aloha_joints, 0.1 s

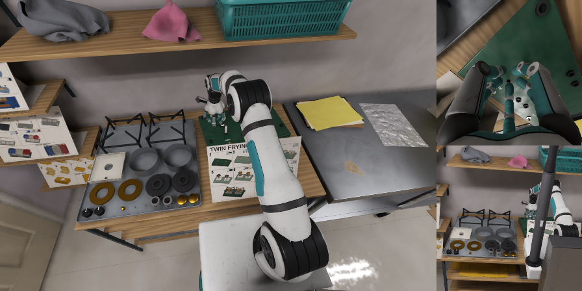R joints -8 59 64 0 57 93, 742 94 137, 0 0 -100, 8 -100 0, 27, tips 0 -22 146, 20 -7 146, 13 17 147, -12 17 146, -20 -7 147. Torso joints 839. Base. Camera 17 177 896, 59 -8 -81, -14 -99 0
[-0.137, 1.029, 1.109, -0.004, 0.998, 1.630, 0.17, 0.000, -0.022, 0.146, 0.020, -0.007, 0.146, 0.013, 0.017, 0.147, -0.012, 0.017, 0.146, -0.020, -0.007, 0.147, 0.839, 0.000, 0.000, 0.000]

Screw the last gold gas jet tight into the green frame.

[-0.192, 0.966, 1.221, -0.005, 0.949, 1.529, 0.17, 0.000, -0.022, 0.147, 0.021, -0.007, 0.146, 0.012, 0.017, 0.147, -0.012, 0.017, 0.146, -0.021, -0.007, 0.147, 0.839, 0.000, 0.000, 0.000]
